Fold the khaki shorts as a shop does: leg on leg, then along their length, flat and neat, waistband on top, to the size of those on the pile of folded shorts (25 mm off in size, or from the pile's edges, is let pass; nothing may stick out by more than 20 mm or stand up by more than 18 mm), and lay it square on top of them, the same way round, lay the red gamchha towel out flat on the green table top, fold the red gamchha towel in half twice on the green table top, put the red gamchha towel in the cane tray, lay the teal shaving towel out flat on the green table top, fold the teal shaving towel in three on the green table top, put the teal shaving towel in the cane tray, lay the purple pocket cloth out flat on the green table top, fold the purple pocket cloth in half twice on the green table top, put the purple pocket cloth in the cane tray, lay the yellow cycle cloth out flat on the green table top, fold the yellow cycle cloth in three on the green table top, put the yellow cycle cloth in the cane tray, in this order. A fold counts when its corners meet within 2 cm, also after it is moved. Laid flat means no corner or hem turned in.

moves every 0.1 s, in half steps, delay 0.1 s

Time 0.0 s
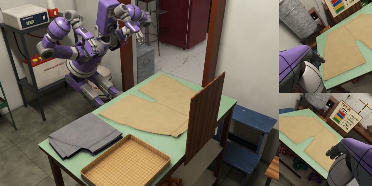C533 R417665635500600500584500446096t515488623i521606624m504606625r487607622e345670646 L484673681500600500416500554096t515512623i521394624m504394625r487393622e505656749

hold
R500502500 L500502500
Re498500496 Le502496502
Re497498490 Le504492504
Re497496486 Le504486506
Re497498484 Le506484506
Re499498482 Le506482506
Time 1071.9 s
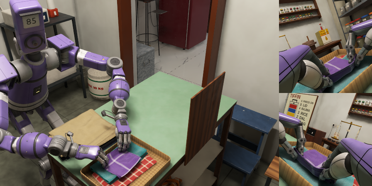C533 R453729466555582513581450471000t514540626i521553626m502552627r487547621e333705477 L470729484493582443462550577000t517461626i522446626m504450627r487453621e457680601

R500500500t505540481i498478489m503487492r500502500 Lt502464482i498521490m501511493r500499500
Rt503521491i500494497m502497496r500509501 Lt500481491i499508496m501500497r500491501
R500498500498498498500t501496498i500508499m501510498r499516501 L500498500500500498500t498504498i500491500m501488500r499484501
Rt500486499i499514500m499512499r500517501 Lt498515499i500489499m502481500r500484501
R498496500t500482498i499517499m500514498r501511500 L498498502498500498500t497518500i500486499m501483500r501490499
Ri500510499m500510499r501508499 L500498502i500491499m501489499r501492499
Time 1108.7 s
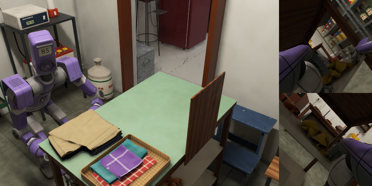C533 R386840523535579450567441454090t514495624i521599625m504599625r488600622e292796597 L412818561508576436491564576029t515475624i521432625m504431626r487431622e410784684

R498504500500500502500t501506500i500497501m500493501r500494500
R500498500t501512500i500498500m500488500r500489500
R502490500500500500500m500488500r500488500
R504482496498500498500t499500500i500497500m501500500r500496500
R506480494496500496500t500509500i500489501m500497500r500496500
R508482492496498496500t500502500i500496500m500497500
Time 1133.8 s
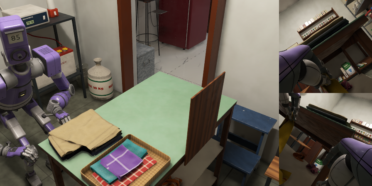C533 R341781520569571488570430488040t515520624i521574625m504574625r488575622e224740550 L384762561547569445455572553000t514456625i522449626m505449627r487453621e358763674

R500458500e500458496 L502458500e510454499
R500458500e500458496 L500458500e508456500
R500456498e500458496 L500458500e508456500
R500458500e500458496 L500458500e508456500
R500460500e500460496 L500460500e508456500
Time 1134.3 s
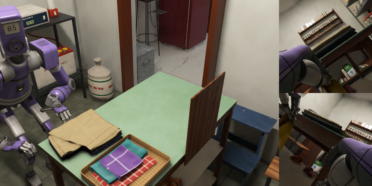C533 R341770520569571488570430488040t515520624i521574625m504574625r488575622e224729549 L384751561547569445455572553000t514456625i522449626m505449627r487453621e360751674

R500458500e500458496 L500456500e510456497
R500456500e498458496 L500456500e510456497
R500458500e498458496 L500456500e510456497
R500460500e500460496 L500460500e510458497
R500462500500500502500e500460496 L500462500e510456499
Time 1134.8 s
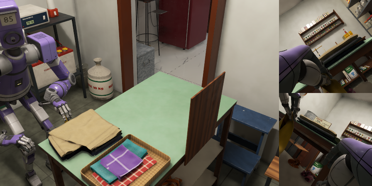C533 R341759520569571488570430488040t515520624i521574625m504574625r488575622e224719548 L384740561547569445455572553000t514456625i522449626m505449627r487453621e363740674

R500470502e502462500 L500470500e508456502
R498482502e502474500 L500482500e506468502
R498492500502500500500e500488500 Le506484500
hold
hold
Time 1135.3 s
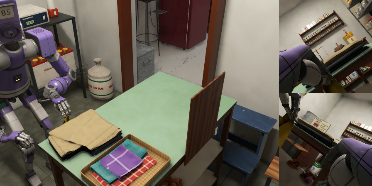C533 R340755520568572488571431488040t515520624i521574625m504574625r488575622e224713548 L384736561547569445455572553000t514456625i522449626m505449627r487453621e364733674

hold
hold
hold
hold
B500503500
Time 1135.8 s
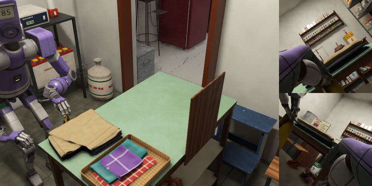C533 R340755520568572488571431488040t515520624i521574625m504574625r488575622e224713548 L384736561547569445455572553000t514456625i522449626m505449627r487453621e364733674

B500506500
R502500502 B500509500
B500512500
B500516500
B500518500
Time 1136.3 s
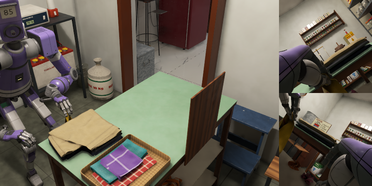C533 R344755524568572488571431488040t515520624i521574625m504574625r488575622e227713552 L387736564547569445455572553000t514456625i522449626m505449627r487453621e368733678

B500521500
B500523500
B500526500
B500529500
B500531500
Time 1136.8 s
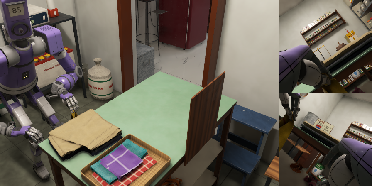C533 R352755534568572488571431488040t515520624i521574625m504574625r488575622e236713561 L396736574547569445455572553000t514456625i522449626m505449627r487453621e376733687

B500532500
B500534500
B500536500
B500538500
B500539500
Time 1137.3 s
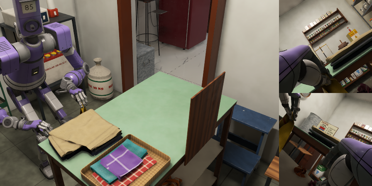C533 R364755547568572488571431488040t515520624i521574625m504574625r488575622e247713574 L407736587547569445455572553000t514456625i522449626m505449627r487453621e388733701

B500540500
B500541500
B500542500
B501542500
B501541500
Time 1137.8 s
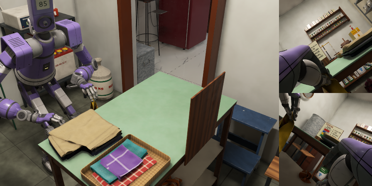C533 R378755563568572488571431488040t515520624i521574625m504574625r488575622e261713590 L422736603547569445455572553000t514456625i522449626m505449627r487453621e402733717

B500542500
B500541500
B500541500
B500540500
B500540500
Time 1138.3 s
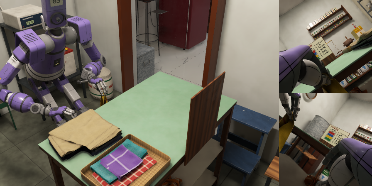C533 R392755579568572488571431488040t515520624i521574625m504574625r488575622e276713606 L436736619547569445455572553000t514456625i522449626m505449627r487453621e416733733

B500539499
B500537499
B500535500
B500533500
B500531500
